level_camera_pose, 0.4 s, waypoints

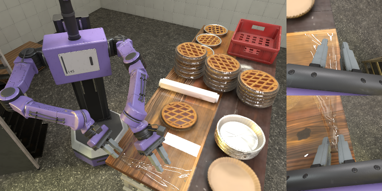R -112 750 427, 73 56 -40, -48 0 -88, 20. L 68 671 335, 50 69 -52, -72 -1 -69, 30. Camera 792, 0 70 72, 100 0 0
R472688357573556460452500412020 L517668334550569448428499431030

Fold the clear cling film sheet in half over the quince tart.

R470692357585525454453500412020
